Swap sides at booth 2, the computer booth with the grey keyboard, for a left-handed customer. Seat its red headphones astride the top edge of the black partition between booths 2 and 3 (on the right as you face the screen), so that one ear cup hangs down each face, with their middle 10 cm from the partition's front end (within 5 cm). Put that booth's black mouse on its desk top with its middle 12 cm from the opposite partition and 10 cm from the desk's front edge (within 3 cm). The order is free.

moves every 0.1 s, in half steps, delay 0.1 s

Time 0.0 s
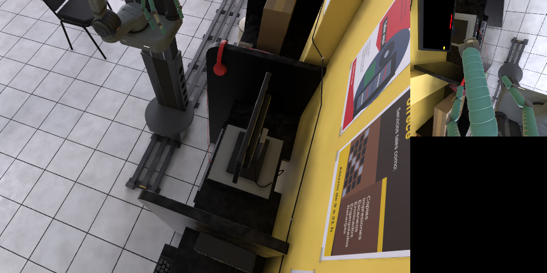C563 R454676461532588464418507444128e379635504

hold
B502500502
B507500509
B515500518
B524500528
B531499537
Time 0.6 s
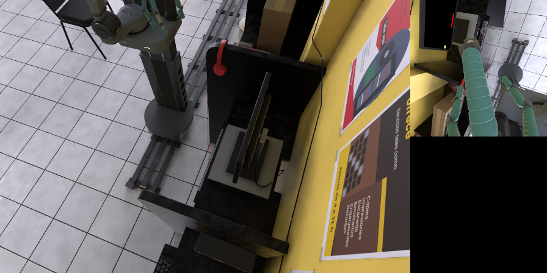C563 R456676459534587465420507440128e379635497

B538497545
B545496552
B551494558
B557491564
B561488568
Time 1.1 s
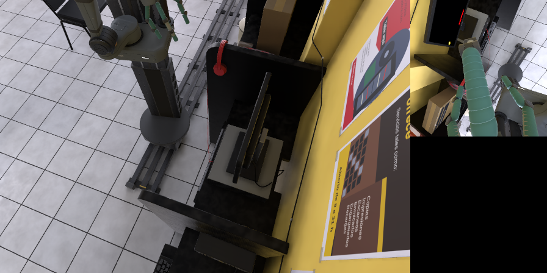C563 R464676448540588473434507425128e381635470

B564483572
B565479575
B565475576
B564471576
B562468576
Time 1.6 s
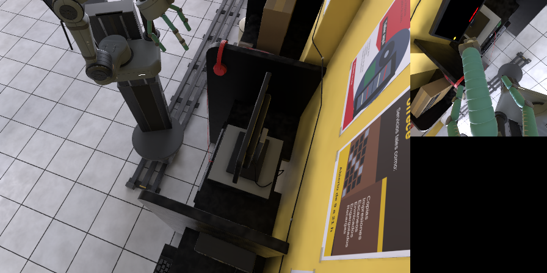C563 R469676436546588485458507410128e383635434

B558465574
B553464571
B548464566
B541465561
B535467555
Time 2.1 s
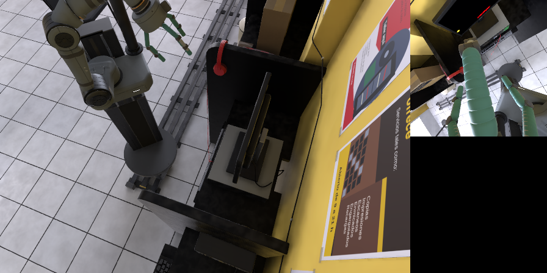C563 R467677428548588498482507402128e384635405

B529470548
B523474540
B517480532
B512485523
B506492514
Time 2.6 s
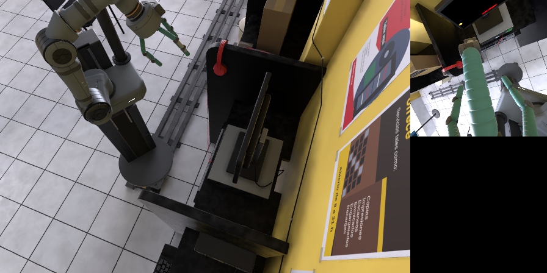C563 R464676426548588505497507400128e385635392

hold
hold
hold
hold
hold
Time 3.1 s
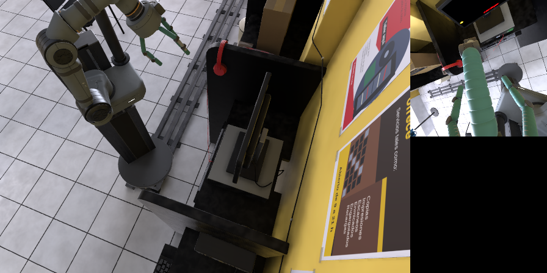C563 R464677427548588505497507400128e385635392

hold
hold
hold
R500504500
R500512500e500512500
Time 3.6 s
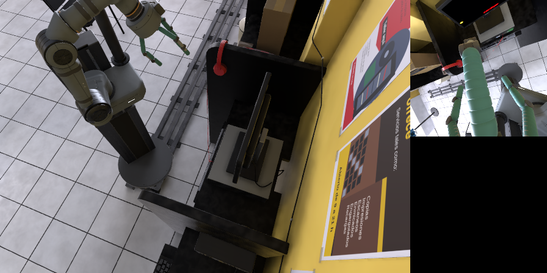C563 R464677427548588505498507400128e385635392

R500524500e500528500
R500536500e500540500
R500548500e498542498
R500554500e496542498
R500550500e496542498
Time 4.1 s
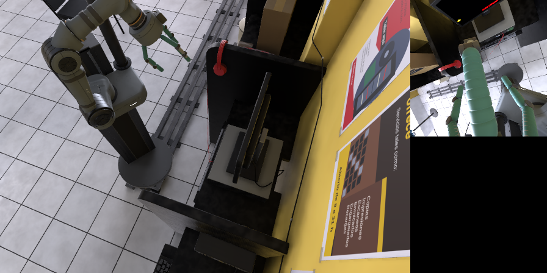C563 R464688427548588505497507400128e385645391

R500544500e498542500
R500540500e500540500
R500538500e502540500
R500538498e500540500
R500540498e500540500
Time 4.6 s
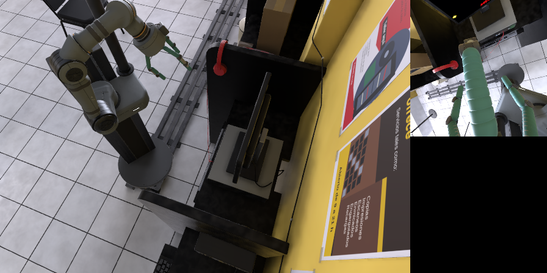C563 R464699427548588505497507400128e384656391

R500538500e502540500
R500538500e502540500
R500540500e500540500
R500542500e500540500
R500540500e500540500
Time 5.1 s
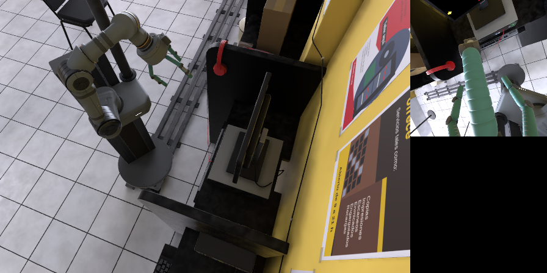C563 R464710427548588505497507400128e384667391

R500538500e500540500
R500536500e502540502
R500528500e504540504
R500516500e504528502
hold
